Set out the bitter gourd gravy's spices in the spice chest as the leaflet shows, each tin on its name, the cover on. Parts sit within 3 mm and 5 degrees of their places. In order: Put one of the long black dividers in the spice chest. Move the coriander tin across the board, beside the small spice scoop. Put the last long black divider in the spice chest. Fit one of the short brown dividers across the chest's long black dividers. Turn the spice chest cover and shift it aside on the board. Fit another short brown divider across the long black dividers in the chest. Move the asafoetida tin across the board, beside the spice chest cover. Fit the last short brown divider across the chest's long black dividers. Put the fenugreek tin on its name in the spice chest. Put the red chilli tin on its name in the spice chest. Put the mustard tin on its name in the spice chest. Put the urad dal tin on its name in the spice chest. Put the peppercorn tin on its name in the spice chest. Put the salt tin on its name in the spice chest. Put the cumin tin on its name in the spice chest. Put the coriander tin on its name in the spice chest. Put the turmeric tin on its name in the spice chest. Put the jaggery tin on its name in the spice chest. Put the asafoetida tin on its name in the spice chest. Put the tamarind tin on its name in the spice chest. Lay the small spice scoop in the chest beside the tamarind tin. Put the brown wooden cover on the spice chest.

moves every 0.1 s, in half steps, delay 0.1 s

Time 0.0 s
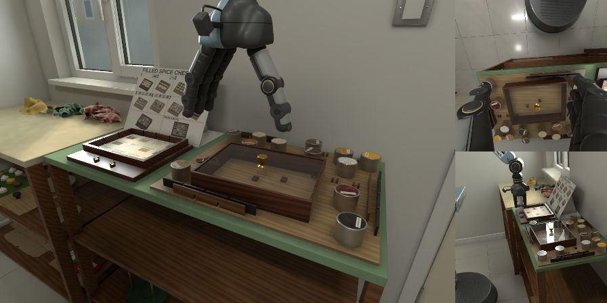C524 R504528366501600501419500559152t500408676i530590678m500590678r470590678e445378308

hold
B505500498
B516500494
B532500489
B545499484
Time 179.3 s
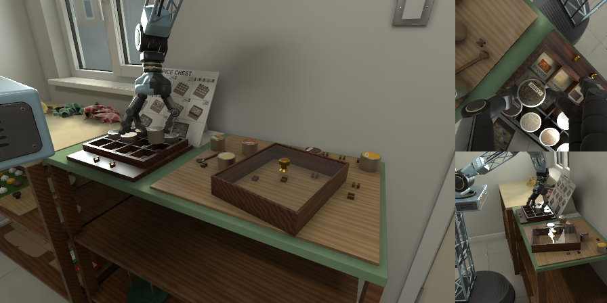C524 R440567456500598478402496481048t500464675i530599675m500535677r470595676e488427395

R500502500
R500502500
hold
hold
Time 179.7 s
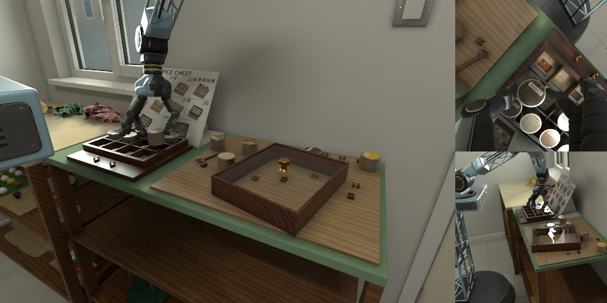C524 R440568457500598479402496481048t500464675i530599675m500535677r470595676e488428396

R501500498
R501506498500498500500
R504516498
R506530499
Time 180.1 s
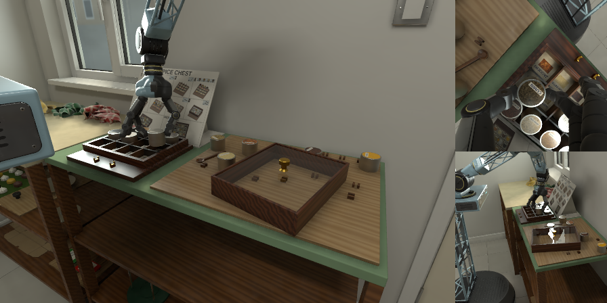C524 R440570456500598479402496480048t500464675i530599675m500535677r470595676e488428396

R503538499
R500534500501498498500
R500522500t500525492i500499500m500462486
R501510498t500509498m500486497
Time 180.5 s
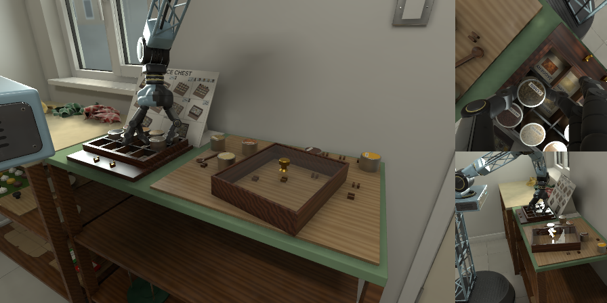C524 R441577456501598479402497479048t500464675i530599675m500535677r470595676e488432399

R501504498t500499500i500501500m500500501
Ri500501500m500500499
Rt500499500m500499499
Rt500498500m500499499
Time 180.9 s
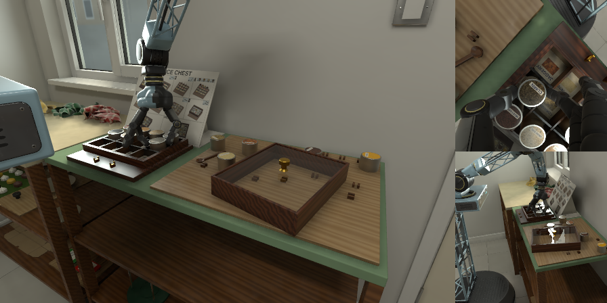C524 R441577456502598479402497479052t500463675i530600675m500539678r470595676e488432399

Rt500496500m500501500
Rt500492501i500508495m500503500r500510495
Rt500491501i500514491m500504500r500517491
Rt500491501i500515491m500503500r500517491
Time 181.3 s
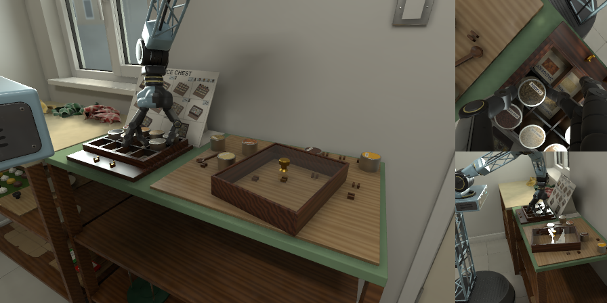C524 R441577456502598480402497479057t500460675i530603673m500540678r470599674e488432399

Rt500492501i500515489r500516490
R502494501t500493501i500512490r500514490
R502480501i500509493r500510492e508494488
R506454502501502503500t500499500r500506494
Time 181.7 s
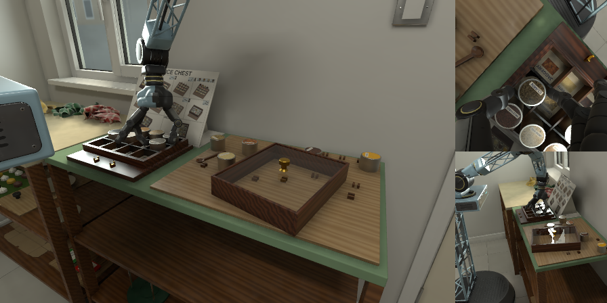C524 R441575457502598479402497479067t500452676i530622659m500542678r470621660e488431398

R515428503502504501500i500503498m500501500r500503497
R547430513504514501500t500502500
R588456527509526501500t500502500e534480443
R618484537513532502500e546502444
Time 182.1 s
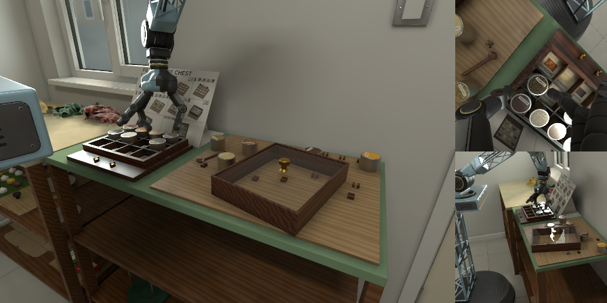C524 R450563460499599483401497489066t500453676i530624658m500543678r470624657e492424389

R626500538513534502500e546512451
R625506537514534500500e540514460
R625508537516534499500e535516466
R612516531514530497500e529520476
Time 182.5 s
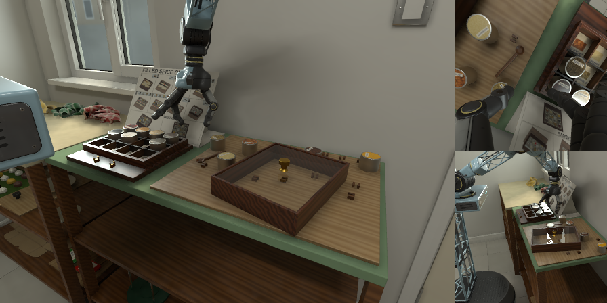C524 R477563468495600494401496514066t500454676i530624658m500543678r470624657e500427380

R591526526512526496500e521522488
R555530519508516496500e513520499
R523528509
R503518502
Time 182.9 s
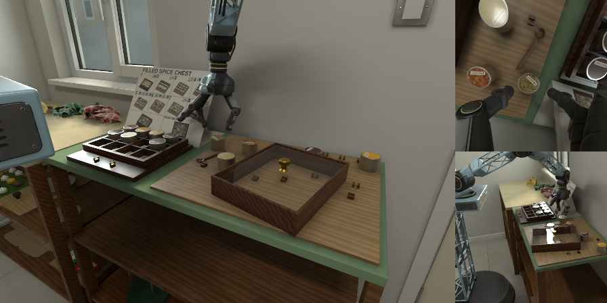C524 R490568472496600500403496526066t500454676i530624658m500543678r470624657e504432379

R499510502
R500504500
R501504498
hold
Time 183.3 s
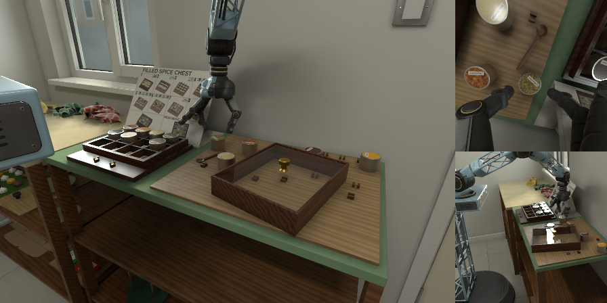C524 R490570472497600500403497526066t500454676i530624658m500543678r470624657e504433379

hold
R500500500
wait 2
R500502500
R501504498502496501500
R499512497502490501500
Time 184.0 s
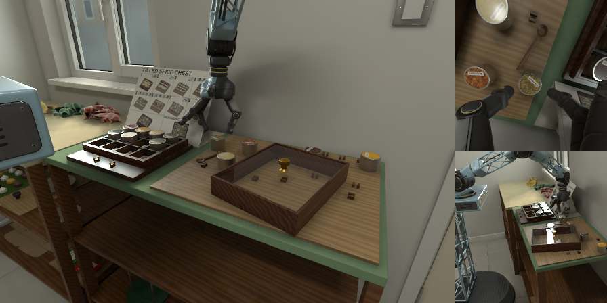C524 R490570472497600501403497524066t500454676i530624658m500543678r470624657e504433379

R501520496500486500500
R499528497500486500500
R500532500500492500500
R500528500
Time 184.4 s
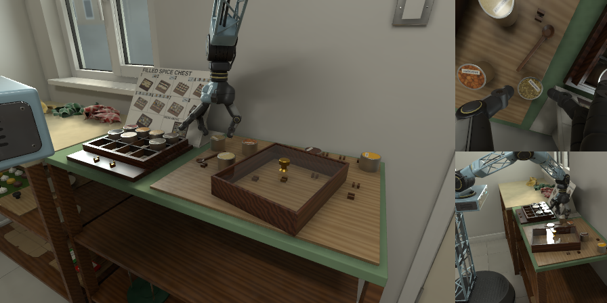C524 R491576472496600500401496516066t500454676i530624658m500543678r470624657e506437380

R500516500t500501500
R498506499t500504500m500496501
R498502499t500505500
R500504500t500505500m500495500
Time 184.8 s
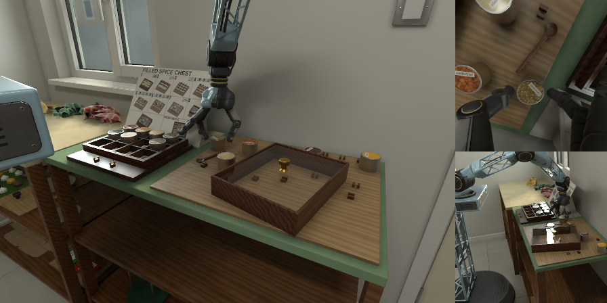C524 R490578472496600500401496516062t500455676i530624658m500541678r470624657e506438381

Rt500505500m500495500
Rt500505500m500494500
Rt500505500m500495500
Rt500502499m500497499
